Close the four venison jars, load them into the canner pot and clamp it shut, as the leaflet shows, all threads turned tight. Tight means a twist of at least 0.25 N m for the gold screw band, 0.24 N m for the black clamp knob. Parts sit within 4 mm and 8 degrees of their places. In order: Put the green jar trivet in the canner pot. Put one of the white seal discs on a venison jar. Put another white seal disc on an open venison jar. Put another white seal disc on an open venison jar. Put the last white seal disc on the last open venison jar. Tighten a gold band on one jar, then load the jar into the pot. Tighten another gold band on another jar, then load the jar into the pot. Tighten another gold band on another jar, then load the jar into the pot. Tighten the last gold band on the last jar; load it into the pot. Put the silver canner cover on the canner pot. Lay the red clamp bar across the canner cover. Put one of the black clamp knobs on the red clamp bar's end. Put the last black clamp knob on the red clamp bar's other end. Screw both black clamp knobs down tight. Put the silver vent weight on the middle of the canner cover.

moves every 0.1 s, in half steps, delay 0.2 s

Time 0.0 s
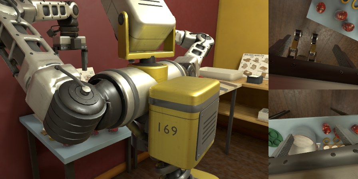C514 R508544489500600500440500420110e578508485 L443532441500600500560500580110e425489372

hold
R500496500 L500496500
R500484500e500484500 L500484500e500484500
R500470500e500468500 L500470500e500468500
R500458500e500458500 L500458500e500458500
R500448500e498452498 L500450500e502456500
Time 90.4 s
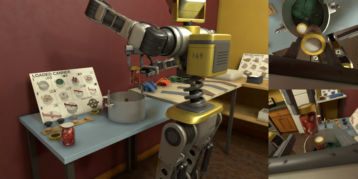C514 R509555553441512420420500560100e611530593 L504543543499600500596501529058e463471487

R468506452
R482502474
R494500491 L500498500500500500500
R498500498 L500498500
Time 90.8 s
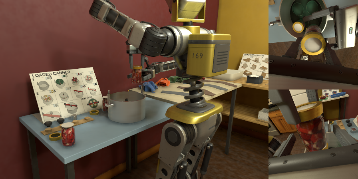C514 R502556541441512420420500560100e604533593 L505543545499600500591501541058e465470489

hold
R500500500
R500500500500500500460
R500500500500500500460
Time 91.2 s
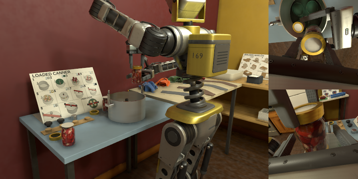C514 R502556541441512420420500560100e604533593 L505543546499600500591501541058e465471489

R500500500500500500460
R500500500500500500460
R500500500500500500460
R500500500500500500490
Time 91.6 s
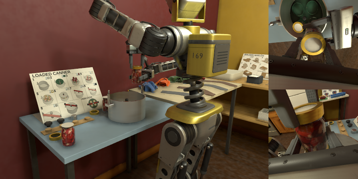C514 R502557541441512420420500560059e604533593 L505543546499600500591501541058e465471489

R500500500500500500490
R500500500500500500490
L502498500500506500500
L502498500500544500500
L500498498500586500500e490518500
L500498498500602498500
L500498498500604500500e488522500
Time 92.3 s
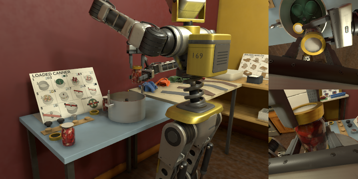C514 R502557541441512420420500560059e604533593 L505543546499600500600501509058e463473489

L500498500500604500500
L500498500500604500500e492518501
L500500500500606500500
L500498500500606500500
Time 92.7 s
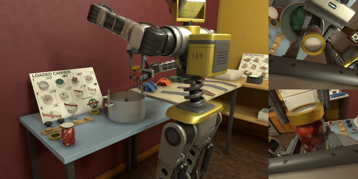C514 R502557541441513420420500560059e604533593 L505543545499600501582501443058e461478489

L500498500498604500500e494518501
L500498500500604500500
L500500500500606500500e496514501
L500498500500606500500
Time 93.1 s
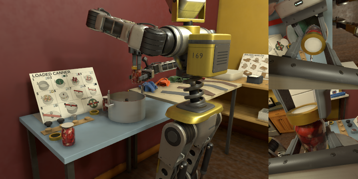C514 R501557541441512420420500560059e604533593 L505543546500600501506501400058e460483490

L500498500500604500500
L500500500500604500500e496516501
L500500500500604500500
L500498500500606500500e499514504
